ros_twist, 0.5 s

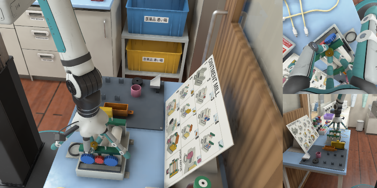R 452 -341 122, 0 1 -100, 4 100 1, 22, tips 0 -21 147, 110 -36 132, 11 14 148, -10 15 147, -113 -37 129. Base. Camera 617 -831 776, -4 75 -66, 100 8 4

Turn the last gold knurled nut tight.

twist: {linear: {x: 0.000, y: 0.001, z: 0.000}, angular: {x: -0.01, y: 0.02, z: -1.92}}
gripper: {position: 0.004}
thumb: {thumb_x: 0.000, thumb_y: 0.017, thumb_z: -0.010}
index: {index_x: -0.024, index_y: 0.008, index_z: 0.020}
middle: {middle_x: -0.009, middle_y: -0.013, middle_z: -0.011}
ring: {ring_x: 0.010, ring_y: -0.016, ring_z: -0.010}
little: {little_x: 0.020, little_y: 0.007, little_z: 0.017}
cmd_vel: {linear: {x: 0.000, y: 0.000}, angular: {z: 0.000}}
